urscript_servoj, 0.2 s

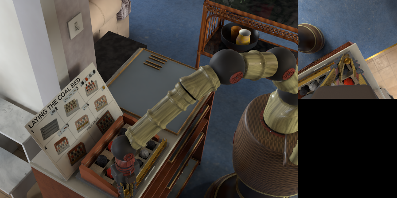R joints -41 37 24 66 0 52 -97, 567 470 86, 1 0 -100, 66 75 0, 24. Torso joints 219. Base. Camera 297 1135 1369, 18 -65 -73, -96 -28 1
servoj([-0.7198, 0.6505, 0.4264, 1.1504, -0.0027, 0.9031, -1.6962])
rq_move(209)
set_torso([0.219])
set_base([0.000, 0.000, 0.0000])

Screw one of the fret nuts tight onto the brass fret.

servoj([-0.7228, 0.6451, 0.4300, 1.1553, -0.0118, 0.8965, -1.1818])
rq_move(255)
